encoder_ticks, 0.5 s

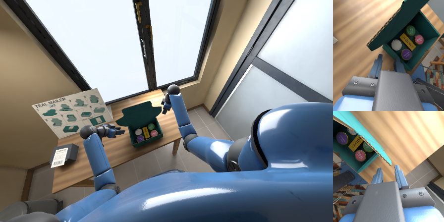R joints -1 21 94 14 -107 -56, 571 -159 165, 11 24 -97, 88 -47 -2, 35. L joints 12 5 105 32 -95 -53, 516 183 138, 29 -48 -83, -76 -64 10, 34. Torso joints 687. Base. Camera 99 -23 862, 54 -17 -82, -30 -95 0
2042,2282,3114,2211,828,1406,35,2180,2103,3238,2416,962,1448,34,687,0,0,2048

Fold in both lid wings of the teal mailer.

2064,2358,3038,2282,769,1134,35,2270,2314,2972,2579,794,1029,34,687,0,0,2048
